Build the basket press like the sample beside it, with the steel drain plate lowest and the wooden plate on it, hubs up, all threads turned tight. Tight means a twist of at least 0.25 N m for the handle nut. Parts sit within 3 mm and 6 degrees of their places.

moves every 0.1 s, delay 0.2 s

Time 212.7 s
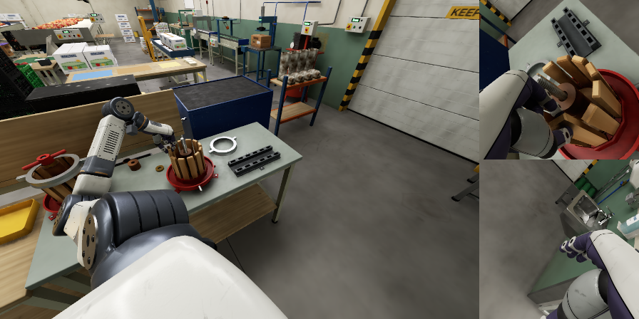C542 R651525219500600500577500564096t515488623i521606624m504606625r487607622l472604602e613538153 L426611388500600500414500449001t516465624i516443625m507455563r490457556l478458551e400598306 E550543

L498505499501500499500
L498505499501500498500
L499505499
L499505499500500499500
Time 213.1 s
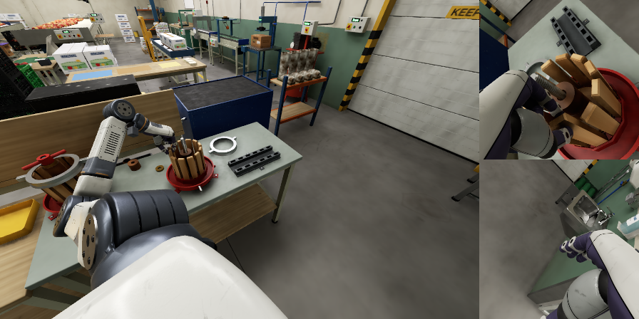C542 R651525219500600500577500564096t515488623i521606624m504606625r487607622l472604602e613538153 L426613388500600500414500449001t516465624i516443625m507455563r490457556l478458551e400599305 E550543

L498506499501500499500
L498506500
L498506499501500499500
L499505499500500498500
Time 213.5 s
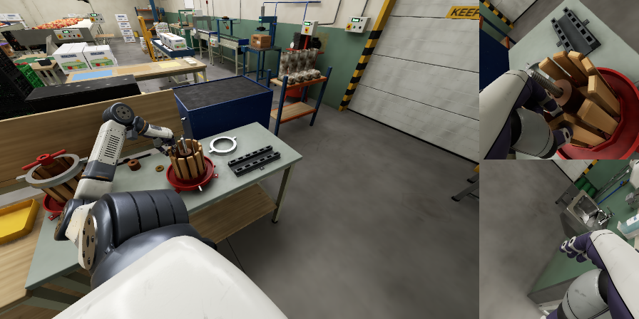C542 R651525219500600500577500564096t515488623i521606624m504606625r487607622l472604602e613538153 L425615387503600501414503449001t516465624i516443625m507455563r490457556l478458551e401601304 E550543

L499505499
L499505500500500499500
L499505500
L500504500
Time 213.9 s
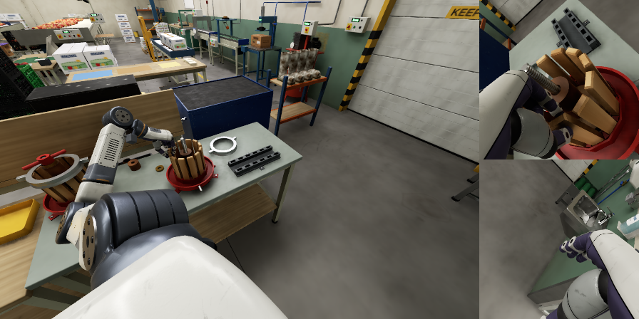C542 R651525219500600500577500564096t515488623i521606624m504606625r487607622l472604602e613538153 L425617387504600502414505449001t516465624i516443625m507455563r490457556l478458551e401602303 E550543

hold
hold
hold
L499501500t502487496i502513495
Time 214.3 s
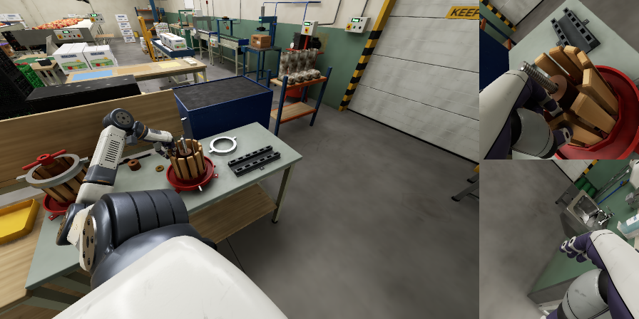C542 R651525219500600500577500564096t515488623i521606624m504606625r487607622l472604602e613538153 L425618387505600502414505449001t516465624i516443625m507455563r490457556l478458551e401603303 E550543

L499500500t501494498i501505498
Lt500501500i500499500
L500497500t500503500i500497500
L500487500t500505500i499496500
L500474500t500507500i499492500m500502503r500501502l500501503
L500462500t499505500m500501504r500502506
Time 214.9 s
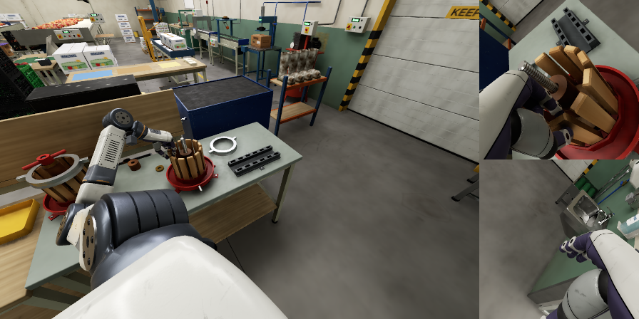C542 R651525219500600500577500564096t515488623i521606624m504606625r487607622l472604602e613538153 L425618387505600502414505449004t516467624i516441625m507455563r490457556l478458551e401603303 E550543

L500455500i499496500m500501507l501502506
L501459500r500501503l500501503
L501469500r500500502l500500503
L500483501m499500502r500500502l500500502
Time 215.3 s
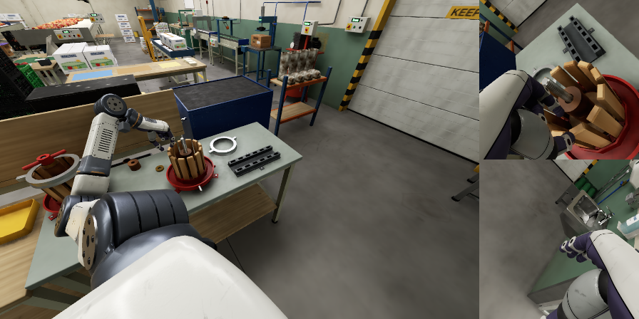C542 R651525219500600500577500564096t515488623i521606624m504606625r487607622l472604602e613538153 L425604387505600502414505449012t515472624i515434625m507456567r490459561l478459554e400598307 E550543

Lm499500502
Lr500500502
L500500500m500500502r500500502l501500501
Lm500500502r500500502
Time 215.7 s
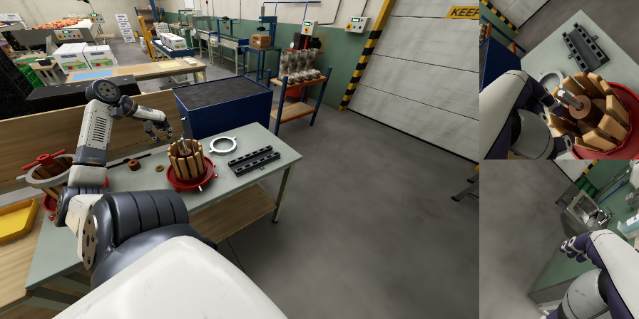C542 R651525219500600500577500564096t515488623i521606624m504606625r487607622l472604602e613538153 L425595387505600502414505449013t515473624i515434625m506457571r490459564l478460558e399594311 E550543

Lm500500502
Lm500500502l500501501
Lt500501501i500498501m500500502
Lt500509502i500489502m499499512
Lt500523502i502478502m498490532
Lt500533500i505470500m499463547
Lt501528498i505473497m499442539
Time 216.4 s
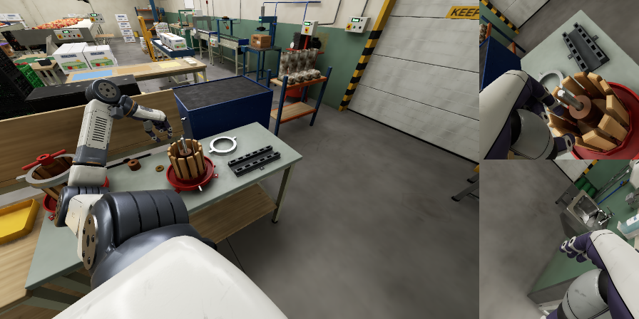C542 R651525219500600500577500564096t515488623i521606624m504606625r487607622l472604602e613538153 L425595387505600502414505449016t515475625i515430626m506457577r490460566l479461560e399594311 E550543

Lt500519497i506483497m502454519
Li505492498m502472502
Lm501487499
hold
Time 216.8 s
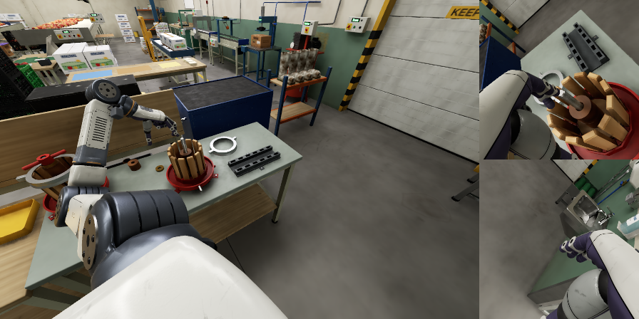C542 R651525219500600500577500564096t515488623i521606624m504606625r487607622l472604602e613538153 L425595387505600502414505449091t515509624i520398625m505406626r490460566l479461560e399594311 E550543

Lm500496500
hold
hold
Le506507504
Le512512509
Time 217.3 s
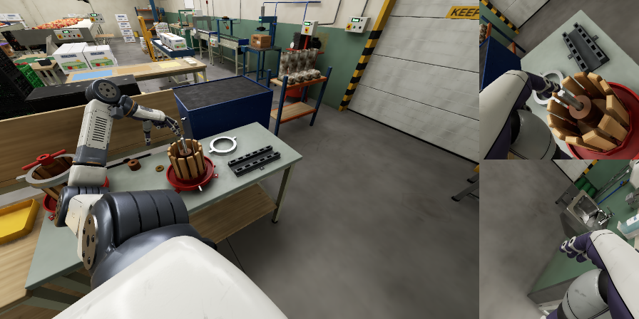C542 R651525219500600500577500564096t515488623i521606624m504606625r487607622l472604602e613538153 L425595387505600502414505449096t515512623i524395625m506394625r490460566l479461560e399594311 E550543

Le515514511
Le514511509
hold
hold
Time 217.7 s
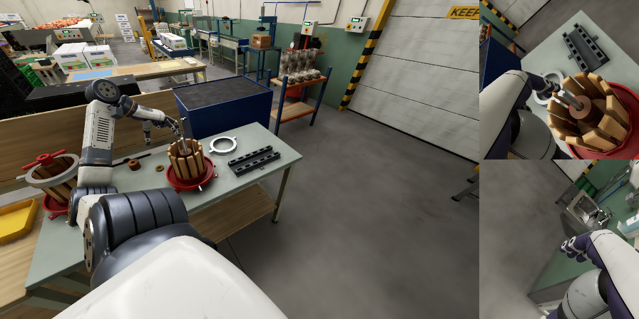C542 R651525219500600500577500564096t515488623i521606624m504606625r487607622l472604602e613538153 L425595387505600502414505449096t515512623i524395625m506394625r490460566l479461560e403598314 E550543

hold
hold
hold
L511498509500495500500t500487501i500510501m500510500e495494499
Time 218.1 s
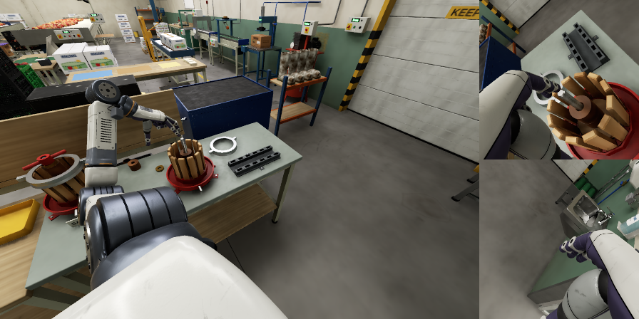C542 R651525219500600500577500564096t515488623i521606624m504606625r487607622l472604602e613538153 L425596387505600502414505449096t515512623i524395625m506394625r490460566l479461560e405599315 E550543

L522495518500489500500t500484501i500513501m500512500e494491502
L533493526500485500500t500486501i500512500m500512500e499490510
L540494531501482500500t500488500i500510499m500512500
L543497534501480500500t500487500i500511500m500512500
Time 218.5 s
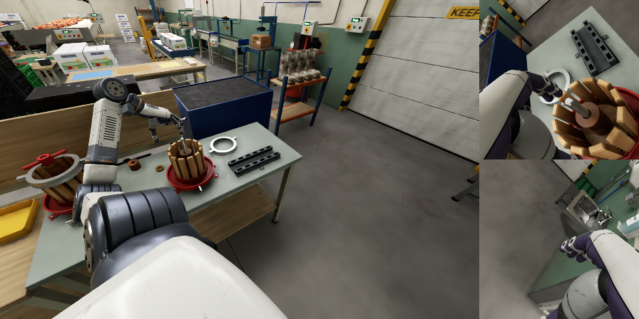C542 R651525219500600500577500564096t515488623i521606624m504606625r487607622l472604602e614538153 L431594392504600502420505440079t515499624i524406626m506404625r490460566l479461560e404597315 E550543

L542501535501480500500t500487500i500512500m500512500
L541509535501480500500t500489500i500512500m500512500e510491520
L539517534501479500500t500496500i500507500
L536526533501479500500t500497500i500502500m500502500
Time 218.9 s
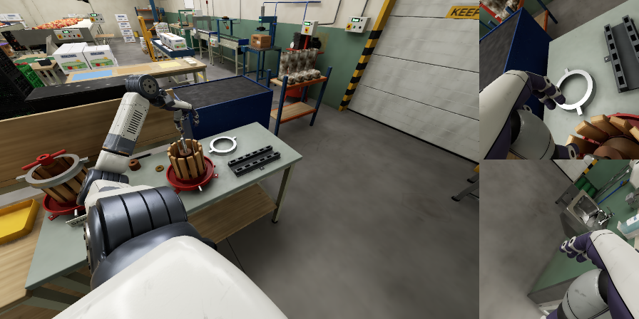C542 R651525219500600500577500564096t515488623i521606624m504606625r487607622l472604602e613538153 L448594406503600503439505421051t515485625i524420625m506418625r490460566l479461560e406593322 E550543

L531533531501480499500i500504500m500504500
L528539529501480499500t500500499i500501500m500501500
L526541527501479500500t500493499i500505500m500505499r500500499l500500499
L524544526500479500500t500498500i500501500m500503500r500500501l501500500
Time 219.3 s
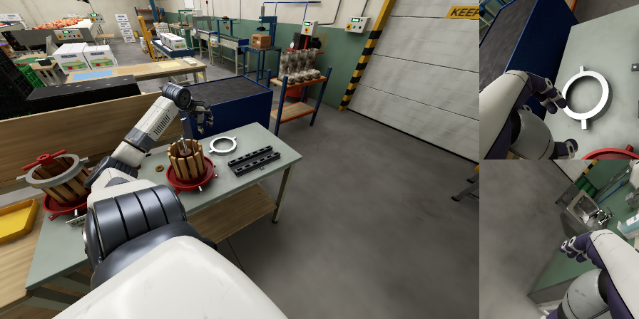C542 R651525219500600500577500564096t515488623i521606624m504606625r487607622l472604602e613538153 L464607420502600504468505405040t515481624i524426625m506425625r490460566l479461560e411588331 E550543

L522544525500480500500t500495499i500503499m500503499r500500499
L520546524501480500500t500502500i500500499m500499500r500500501
L520547523501479500500i500499500m501500500
L519549521501479500500t500502501
